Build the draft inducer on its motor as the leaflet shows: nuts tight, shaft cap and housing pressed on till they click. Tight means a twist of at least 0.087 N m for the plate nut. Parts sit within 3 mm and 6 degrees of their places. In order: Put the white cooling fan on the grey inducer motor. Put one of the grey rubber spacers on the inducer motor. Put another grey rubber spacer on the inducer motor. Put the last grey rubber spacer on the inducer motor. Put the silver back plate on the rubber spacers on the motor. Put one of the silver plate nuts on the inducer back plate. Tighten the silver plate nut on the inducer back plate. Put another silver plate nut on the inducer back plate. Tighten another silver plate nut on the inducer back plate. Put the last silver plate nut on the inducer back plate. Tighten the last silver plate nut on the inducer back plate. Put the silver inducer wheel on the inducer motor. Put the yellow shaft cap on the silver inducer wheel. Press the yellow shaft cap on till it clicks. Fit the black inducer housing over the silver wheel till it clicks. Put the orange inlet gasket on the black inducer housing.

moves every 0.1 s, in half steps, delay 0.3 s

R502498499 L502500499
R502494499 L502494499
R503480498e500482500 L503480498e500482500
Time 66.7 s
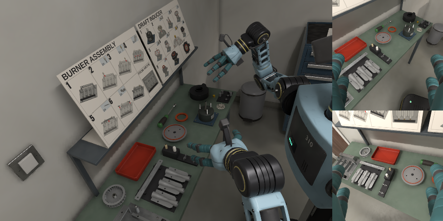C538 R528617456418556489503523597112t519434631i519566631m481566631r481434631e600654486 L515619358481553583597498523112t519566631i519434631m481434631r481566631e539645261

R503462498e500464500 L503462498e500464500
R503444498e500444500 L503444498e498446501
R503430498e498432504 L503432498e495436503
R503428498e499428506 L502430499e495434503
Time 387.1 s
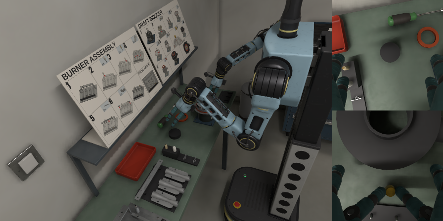C538 R545711554468594512537500593112t518434631i519565631m481519633r481490631e631639574 L490674462462586533565499576112t519566631i519434631m481434631r481565631e562676415

hold
hold
hold
R497480492
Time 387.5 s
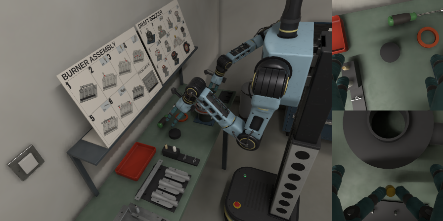C538 R545708554468594512537501593112t518434631i519565631m481519633r481490631e630637575 L490674462462586533565499576112t519566631i519434631m481434631r481565631e562676415

R493458483502496499500
R482436461502490499500
R474424438500484500500
R465418415500478500500
R458416398500474500500
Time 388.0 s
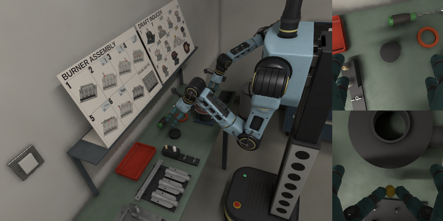C538 R544703552468594512536500593112t518434631i519565631m481519633r481490631e629636576 L490674462462586533565499576112t519566631i519434631m481434631r481565631e562676415

R455422387500470500500
R454430381500468500500e402528476
R457442379500466500500
R458452381500468500500
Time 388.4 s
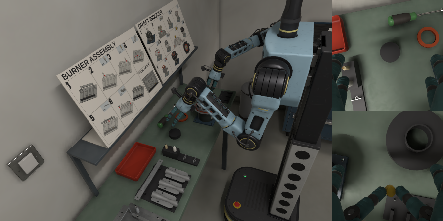C538 R537691538467594508523500597112t518434631i519565631m481519633r481491631e620640574 L490674462462586533565499576112t519566631i519434631m481434631r481565631e562676415

R463464387500468500500
R465472395500472500500
R471480406500474500500
R476486417500478500500
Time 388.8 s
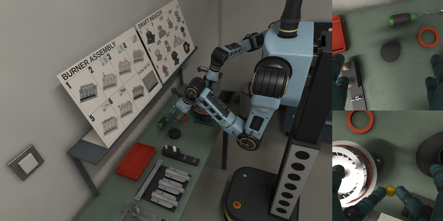C538 R530683519466594502506500600112t518434631i519565631m481519633r481491631e604644569 L490674462462586533565499576112t519566631i519434631m481434631r481565631e562676415

R481492431498480501500e449504470
R484498443498484501500
R490504458498488501500
R494508475
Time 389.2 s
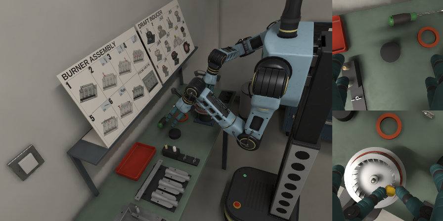C538 R526680506466594498493499600112t518434631i519565631m481519633r481491631e593646562 L490674461462586533565499576112t519566631i519434631m481434631r481565631e562676415

R499510488
R501510494
R502506499
hold
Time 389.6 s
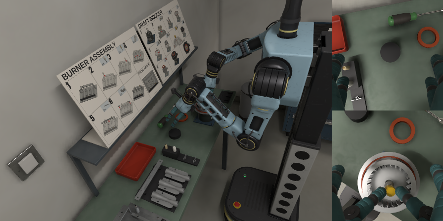C538 R524681500466594496488500599112t518434631i519565631m481519633r481491631e590647560 L490674461462586533565499576112t519566631i519434631m481434631r481565631e562676415

hold
hold
hold
R504500499506500505500
R508500497510500510500
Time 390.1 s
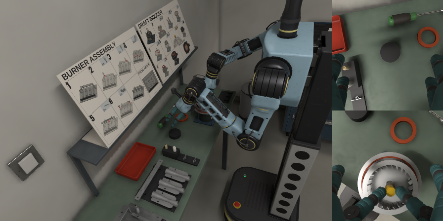C538 R524682500466594496488500599112t518434631i519565631m481519633r481491631e590647560 L490674461462586533565499576112t519566631i519434631m481434631r481565631e562676415

R508502497512500514500
R507502495512500514500
R505504497510500510500
R503504498
R502506499
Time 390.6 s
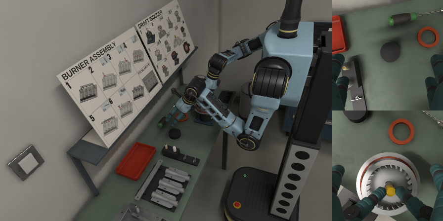C538 R525682500462592500488495599112t518434631i519565631m481519633r481491631e591648560 L490674461462586533565499576112t519566631i519434631m481434631r481565631e562676415

R502508499
R502510499
R503512498
R503512498
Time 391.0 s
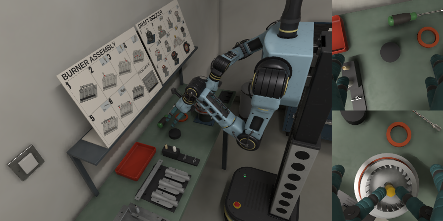C538 R525683500458591503488491599112t518434631i519565631m481519633r481491631e591648559 L490674461462586533565499576112t519566631i519434631m481434631r481565631e562676415

R502512499
hold
hold
hold
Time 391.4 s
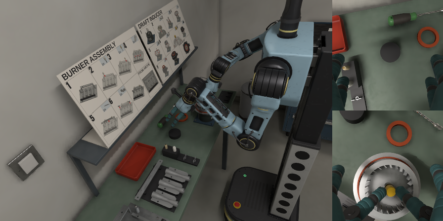C538 R525685500458591503488491599112t518434631i519565631m481519633r481491631e592649559 L490674462462586533565499576112t519566631i519434631m481434631r481565631e562676415

hold
hold
hold
R503500500
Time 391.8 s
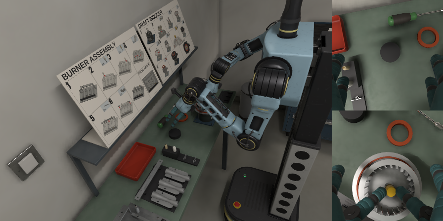C538 R525686500458591503488491599112t518434631i519565631m481519633r481491631e592649559 L490674461462586533565499576112t519566631i519434631m481434631r481565631e562676415

hold
hold
hold
Rt500512500i500489500m500494498r500501500
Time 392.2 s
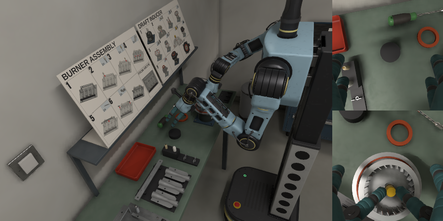C538 R525686500458591503488491599112t518434631i519565631m481519633r481491631e592649559 L490674461462586533565499576112t519566631i519434631m481434631r481565631e562676415

Rr500501500
Rt500511500i500489500r500501500
Rt500510499i500490499r500501499
R502500499t500510499i500490499
Rt500511499i500489499r500502499
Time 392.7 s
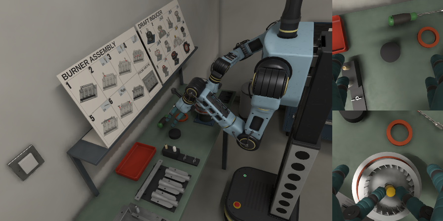C538 R525686500458591503488491599096t518444632i519557632m481518633r481489632e592649559 L490674461462586533565499576112t519566631i519434631m481434631r481565631e562676415

Rt500512500i500488500m500496499
Rt500513500i500487500r500502499
Rt500513500i500487500
Rt500512500i500488500
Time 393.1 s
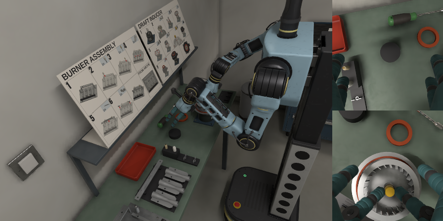C538 R525686500458591503488491599073t519456631i519545631m481518632r481489632e592649559 L490674462462586533565499576112t519566631i519434631m481434631r481565631e562676415

Rt500505500i500489500r500501500
Rt500505500i500495500
R501496502497500495500t500501500i500499500r500502499
R496492505488500486500t500502500i500498500m500509498r500484499
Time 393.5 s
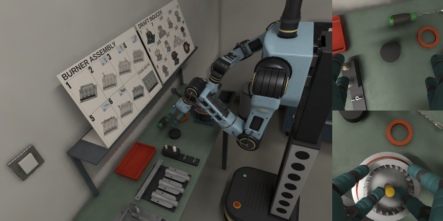C538 R525686500458591503488491599044t519471631i519531631m481518632r481489631e592649559 L490674462462586533565499576112t519566631i519434631m481434631r481565631e562676415

R494484509483500483500m500511498r500481498
R495474506m500511498
R498474504m500504500r500494500
Rr500501500
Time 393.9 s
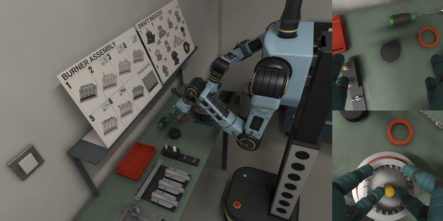C538 R525686501462592500488495599038t519474631i519528631m481520632r481483631e592648560 L490674461462586533565499576112t519566631i519434631m481434631r481565631e562676415

R502490499m500498501r500503501
hold
Rm500499500
hold
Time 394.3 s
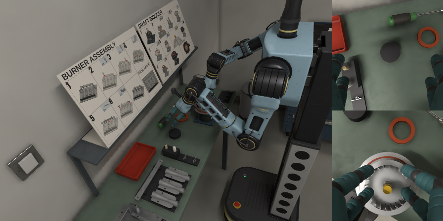C538 R524682501466594496488500599036t519474631i519526631m481527631r481473631e591647560 L490674462462586533565499576112t519566631i519434631m481434631r481565631e562676415

hold
Rt500505500i500495500m500495500r500505500
hold
Rt500505500i500495500m500495500r500505500
Rt500505500i500495500m500495500r500505500
Rt500505500i500495500m500495500r500505500
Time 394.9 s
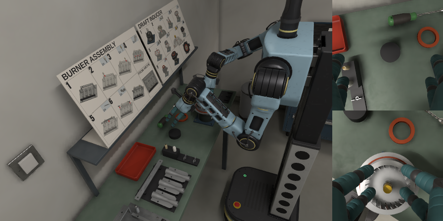C538 R524682501466594496488500599032t519476631i519524631m481524631r481476631e591647560 L490674461462586533565499576112t519566631i519434631m481434631r481565631e562676415

Rt500505500i500495500m500495500r500505500
Rt500505500i500495500m500495500r500505500
Rt500505500i500495500m500495500r500505500
Rt500505500i500495500m500495500r500505500
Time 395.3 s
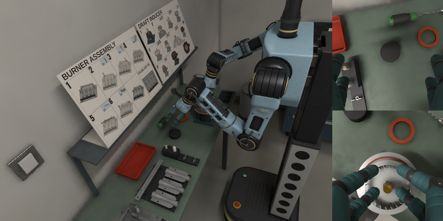C538 R524682501466594496488500599020t519482631i519519631m481518631r481482631e591647560 L490674461462586533565499576112t519566631i519434631m481434631r481565631e562676415

Rt500505500i500495500m500495500r500505500
Rt500505500i500495500m500495500r500505500
Rt500505500i500495500m500495500r500505500
Rt500505500i500495500m500495500r500505500
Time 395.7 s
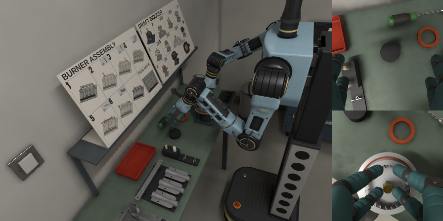C538 R524682501466594496488500599009t519488631i519513631m481513631r481487631e591647560 L490674461462586533565499576112t519566631i519434631m481434631r481565631e562676415

Rt500504500i500495500m500495500r500505500
R502502499t500502499i500496498m500496498r500504498
R502506499t500510496i500485493m500485493r500515493
R502508499t500518490i500474484m500474484r500526484e500496503
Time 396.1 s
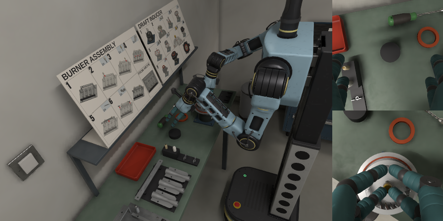C538 R524682501466594496488500599000t519494631i519508631m481507631r481493631e591647560 L490674461462586533565499576112t519566631i519434631m481434631r481565631e562676415

R502512499t500523486i500467477m500467477r500533477
R503512500
R503512500t500521487
R503514500
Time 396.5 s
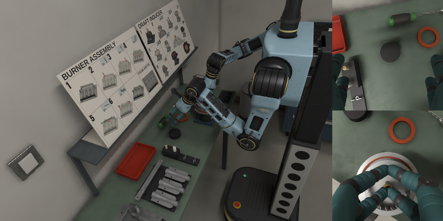C538 R524683501466594496488500599000t519496630i519506631m481505631r481495631e591647560 L490674461462586533565499576112t519566631i519434631m481434631r481565631e562676415

R502516499
hold
Rr500531478
hold
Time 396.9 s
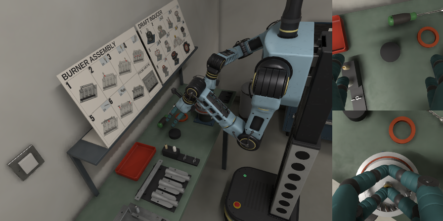C538 R524684501466594496488500599000t519496630i519506631m481505630r481495630e591647560 L490674461462586533565499576112t519566631i519434631m481434631r481565631e562676415

hold
R503494500t500514492i500474484m500475484r500525484
R503476508t500486505i500505503m500506503r500495503
R506470537499498508500t500456505i500542505m500544505r500457505
R510470574499494516500t500440500i500552502m500554502r500445502
R514484607496492522500t500451497i500554498m500554498r500445498
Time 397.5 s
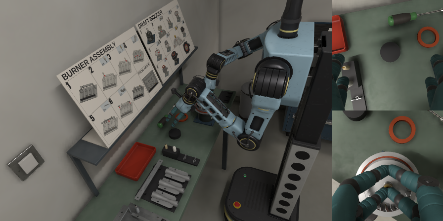C538 R524683501466594496488500599000t519495631i519506631m481505631r481495631e591647560 L490674461462586533565499576112t519566631i519434631m481434631r481565631e562676415

R515496629496492525500e629456576
R513506640495494528500
R509510642495494528500t500497499
R509512638497494527500i500503499r500498499
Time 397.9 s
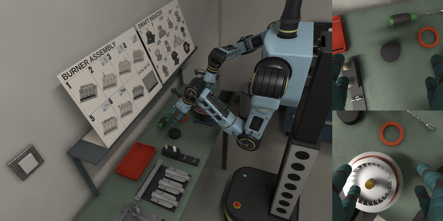C538 R525680515458590493484500599106t518437632i519559633m481559634r481440634e604643570 L490674461462586533565499576112t519566631i519434631m481434631r481565631e562676415

R507512629497496527500
R508512619497496524500
R507512607498498521500
R505512594498498518500
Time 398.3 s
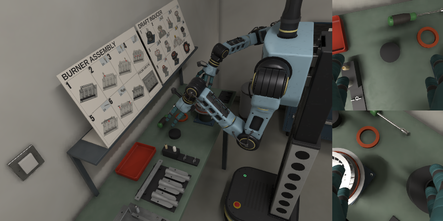C538 R526681537446583489481501598112t518434631i519565631m481565632r481434631e624634577 L490674462462586533565499576112t519566631i519434631m481434631r481565631e562676416

R504510583497498517500
R503510571498498514500
R502506559499498513500
R504504544500500510500
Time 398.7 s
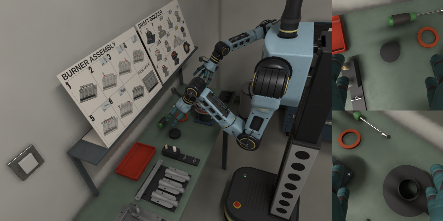C538 R527683553437577486479500598112t518434631i519566631m481565632r481434631e634627578 L490674462462586533565499576112t519566631i519434631m481434631r481565631e562676416

R502502528500500507500
R503502518
R500500510500500503500
R501500504
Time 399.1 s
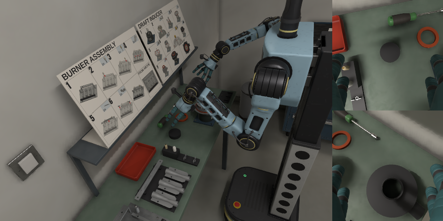C538 R527684561433573485479500598112t518434631i519566631m481565632r481434631e637625578 L490674462462586533565499576112t519566631i519434631m481434631r481565631e562676416

hold
hold
hold
hold
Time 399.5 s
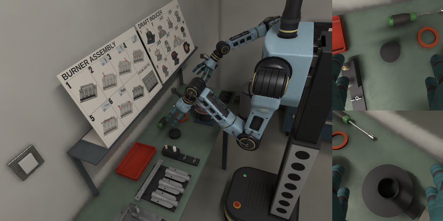C538 R527685563432572485479500598112t518434631i519566631m481565632r481434631e638625578 L490674462462586533565499576112t519566631i519434631m481434631r481565631e562676416

hold
R499498496
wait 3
R494518495504500488500t500506500i500494500m500495500r500506500
R488540494506500477500t500512500i500488500m500489500r500512500
R481562491508500465500e433546495
R477574492508500463500t500510499i500490499m500490499r500510499
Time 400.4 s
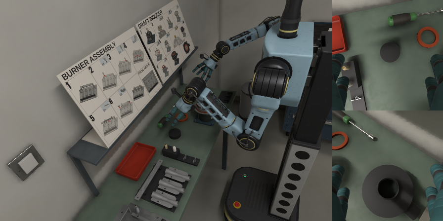C538 R527685562432572485479500598112t518434631i519566631m481565632r481434631e637625578 L490674462462586533565499576112t519566631i519434631m481434631r481565631e562676416

R480572492507500468500t500511499i500490499m500490499r500510499
R484564491507500478500t500510500i500490500m500490500r500510500
R493552493t500505500i500495500m500496500r500505500
R497538495t500503500i500496500m500495500r500505500
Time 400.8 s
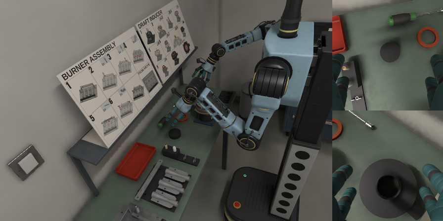C538 R524694562445583487478501598089t519448631i519553631m481554632r481447631e627633577 L490674462462587533565499576112t519566631i519434631m481434631r481565631e562676415

R500524497t500504500i500495500m500496500r500504500
Rt500510500i500486500m500486500r500514500
Rt500500501i500499500m500499500r500501500
Rt500497500
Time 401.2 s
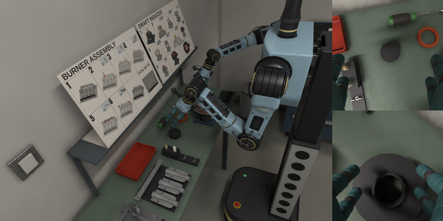C538 R522703561451587489478500598074t519455631i519546631m481546631r481454631e623636576 L490674462462586533565499576112t519566631i519434631m481434631r481565631e562676415

hold
hold
Rt500506500i500494500m500494500r500506500
Rt500512500i500488500m500489500r500512500
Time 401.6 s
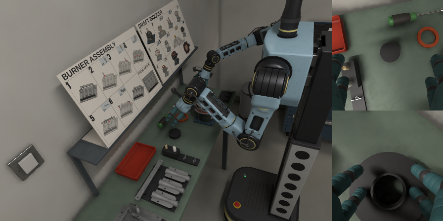C538 R522704561451587489478500598068t519457631i519542631m481542631r481458631e623637576 L490674462462586533565499576112t519566631i519434631m481434631r481565631e562676415

Rt500512500m500489500
Rt500512500i500488500m500489500r500512500
Rt500501500i500497500m500496500r500503500
Rt500505499i500492498m500491498r500509498
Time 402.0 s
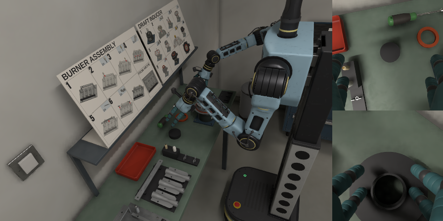C538 R522704561451587489478500598053t519466631i519535631m481536631r481465631e623637576 L490674462462586533565499576112t519566631i519434631m481434631r481565631e562676415

Rt500511496i500481494m500478494r500521494
Rt500521493i500469488m500466488r500533488
Rt500518494i500472489m500464487r500535487
Rt500510496i500483493m500465487r500534487
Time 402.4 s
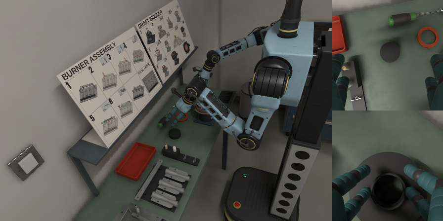C538 R522704561451587489478500598036t519473630i519525630m481533631r481469631e623637576 L490674462462586533565499576112t519566631i519434631m481434631r481565631e562676415

Rt500488505i500519508m500493500r500506500
Rt500487506m500491500r500507500
Rt500488505m500490500r500508500
Ri500511503m500487499r500510500
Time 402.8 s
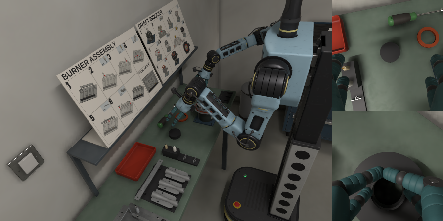C538 R522704561451587489478500598000t519487626i519503623m481532631r481470631e623637576 L490674462462586533565499576112t519566631i519434631m481434631r481565631e562676415

R500496497m500486499r500511499
R500478497m500485498r500513498
R501456494m500484497r500514498
R502428482m500483496r500516497
